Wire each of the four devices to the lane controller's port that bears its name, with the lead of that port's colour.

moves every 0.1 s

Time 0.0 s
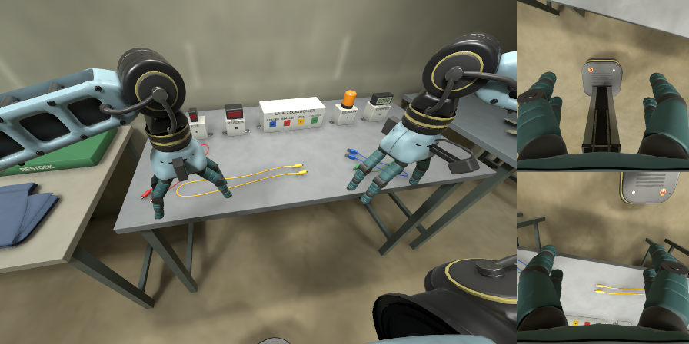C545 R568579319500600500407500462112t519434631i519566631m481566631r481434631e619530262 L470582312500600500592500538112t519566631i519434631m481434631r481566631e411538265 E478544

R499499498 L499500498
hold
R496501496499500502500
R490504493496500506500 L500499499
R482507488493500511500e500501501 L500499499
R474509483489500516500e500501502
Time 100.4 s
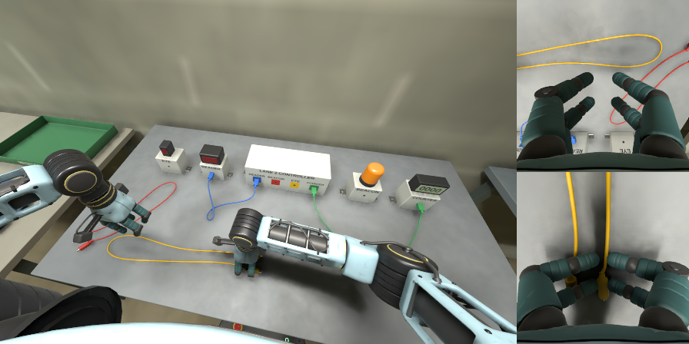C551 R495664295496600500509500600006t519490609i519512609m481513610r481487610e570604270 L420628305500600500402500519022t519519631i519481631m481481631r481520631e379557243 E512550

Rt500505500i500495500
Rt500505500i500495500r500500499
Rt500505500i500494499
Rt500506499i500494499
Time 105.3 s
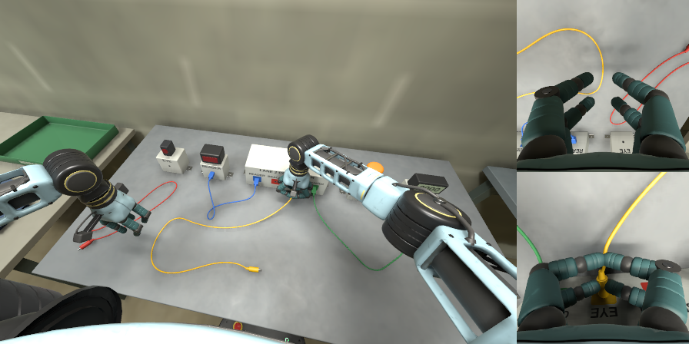C551 R535654348499600497404500527000t519496609i519506609m481510608r481489607e573582286 L420627306500600501402500519022t519519631i519481631m481481631r481520631e379557245 E512550

Rt500510491i500484485m500487489r500514489
Rt500509493i500486489m500489492r500511492
R503501505t500507494i500489491m500492494r500508494
R501501499t500505496i500492494m500495497r500506497
R501501496t500503498i500495496m500498499r500503499
R501501495499500500500
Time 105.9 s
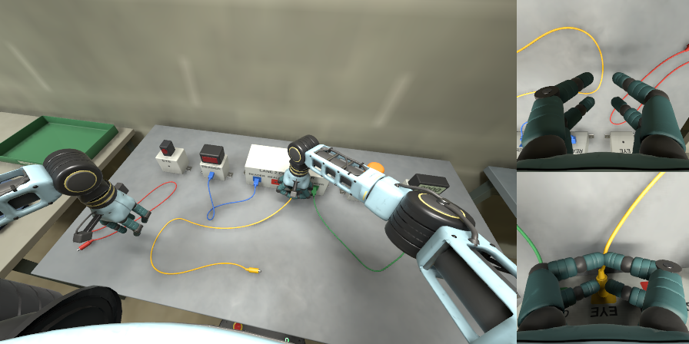C551 R534654346499600497404500527000t519495609i519507610m481510608r481488608e574582285 L420628306500600500402500519022t519519631i519481631m481481631r481520631e379557244 E512550

Rr500503499
hold
hold
hold
hold
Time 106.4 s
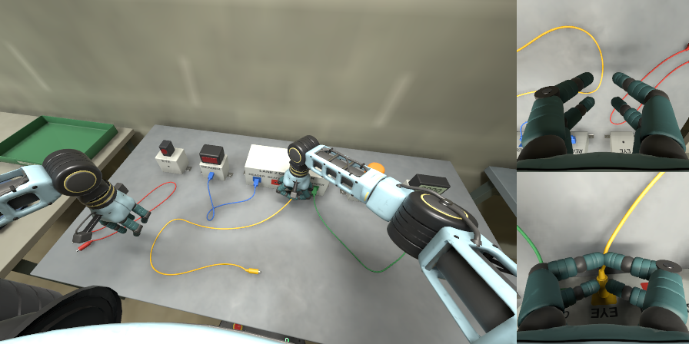C551 R534654345499600497404500527000t519495610i519507610m481511608r481488608e575582284 L420628305500600500402500519022t519519631i519481631m481481631r481520631e379557243 E512550

Lt500503501i500497501m500497501r500502501
Lt500514503i500486503m500486503r500514503
Lt500530503i500470503m500470504r500530504
Lt500538500i500460500m500460500r500540500
Lt500533497i500465497m500465497r500535497
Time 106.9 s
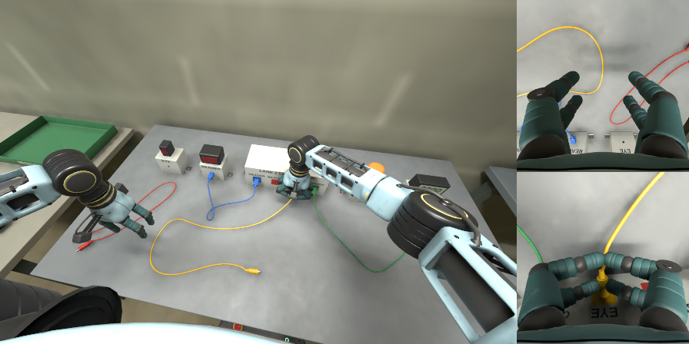C551 R534654345499600497404500527000t519495610i519507610m481511608r481489608e575582284 L420628305500600500402500519075t519547635i519456635m481456635r481544635e379557242 E512550

Li500478496m500478496
hold
hold
hold
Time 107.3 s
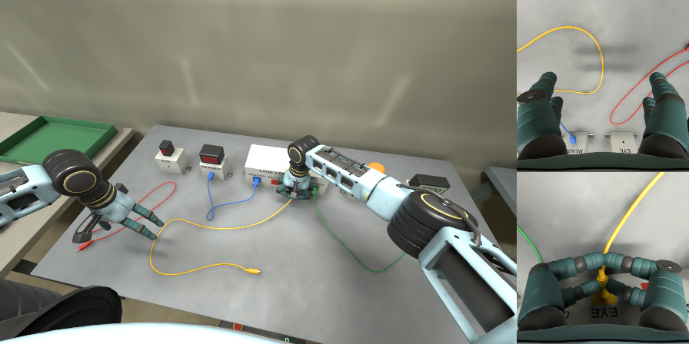C551 R534654345499600497404500527000t519495610i519507610m481511608r481489608e575582284 L420628305500600500402500519112t519566631i519434631m481435631r481566631e379557242 E512550

R501501498t500502498i500496497m500498499r500502499 Lt500488500i500511500m500512500r500488500
Rt500495499i500503498m500503500r500498500 Li500512500r500488500
R501501499t500488499i500510499m500507501r500493501 Lt500490500i500511500m500511500r500489500
Rt500487499i500512499m500508501r500492501 Lt500490499i500510499m500510499r500490499
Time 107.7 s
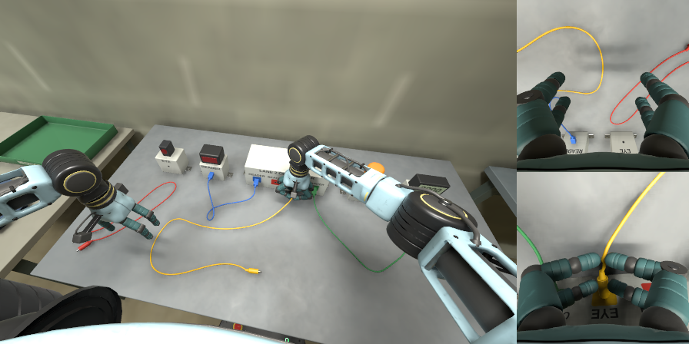C551 R534654345499600497404500527004t519490609i519510609m481513608r481487608e575582284 L420627305500600500402500519093t519554632i519445632m481446632r481555632e379557243 E512550

R500499499t500490500m500507501r500493501 Lt500490500i500511500m500511499r500489500
R501495497 Lt500490495i500511495m500511494r500489495
R506484487m500502500r500499500e521493498 Lt500488487i500512488m500513487r500488488
R514473474 L503500499500502500500t500484482i500517482m500516482r500483482
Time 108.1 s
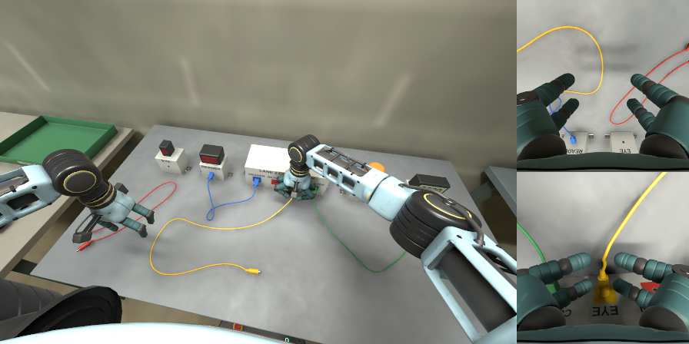C551 R534653345499600497404500527023t519480609i519520609m481520609r481480609e576582284 L420628305500600500402500519067t519541627i519458627m481459626r481542627e379557242 E512550

R528466458 L512502500500512500500t500486485i500514484m500514485r500486484
R540464446500499500500 L524505501500523500500t500490489i500511488m500510489r500489488
R551467438 L544510504499534501500t500491495i500509493m500509494r500492493
R558470435500499500500 L563515505499540501500t500492497i500508496m500508496r500492496
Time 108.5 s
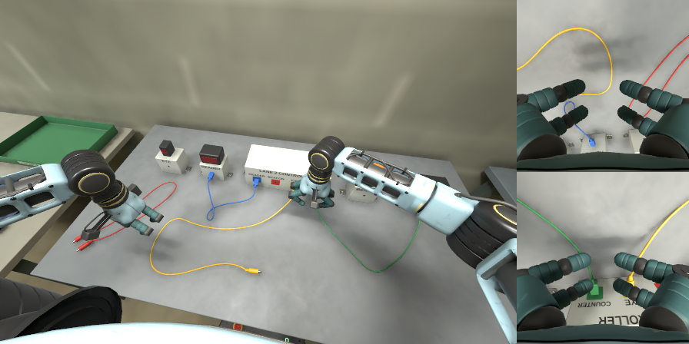C551 R546642329500600498403500526024t519480609i519520609m481520609r481480609e597579277 L428630306500600500409500542032t519524610i519475610m481475610r481525610e379556248 E512550

R561475434500499500500 L579520502499543501500t500498498i500504498m500504498r500496498
R563478434499498500500 L589522496499542500500t500490494i500515491m500514491r500485491
R564481434499498500500e557478433 L594523484499541500500t500496498i500505497m500505497r500495497e542512595
R565483433e551474427 L595524471499540500500t500492496i500511493m500511493r500489493e555514591
